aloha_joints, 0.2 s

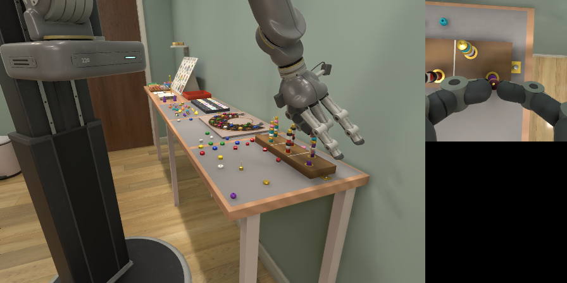R joints -5 48 21 110 -52 3 106, 605 282 918, 29 32 -90, 77 -63 2, 5, tips 0 -17 158, 30 110 168, 0 11 160, -30 111 168. Torso joints 877. Base. Camera 693 -368 1138, -49 79 -36, 86 52 -3
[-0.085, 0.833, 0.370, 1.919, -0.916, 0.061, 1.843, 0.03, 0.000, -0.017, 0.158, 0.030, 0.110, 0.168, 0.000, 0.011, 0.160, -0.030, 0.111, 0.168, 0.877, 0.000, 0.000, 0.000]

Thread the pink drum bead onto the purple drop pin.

[-0.137, 0.838, 0.296, 1.930, -0.887, -0.034, 1.881, 0.00, 0.000, -0.015, 0.157, 0.030, 0.110, 0.168, 0.000, 0.006, 0.158, -0.030, 0.111, 0.168, 0.877, 0.000, 0.000, 0.001]
